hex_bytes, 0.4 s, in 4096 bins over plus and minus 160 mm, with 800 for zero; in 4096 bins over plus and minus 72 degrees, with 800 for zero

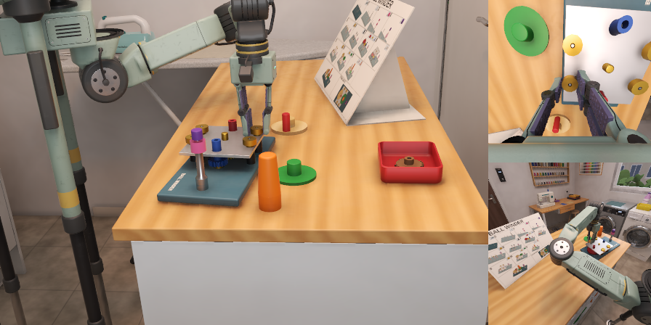R 1 397 1110, 0 100 0, -98 0 21, 26. Base. Camera 473, -3 40 92, 100 6 0

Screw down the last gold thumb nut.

8037FA8027FD802DAFD95800800800
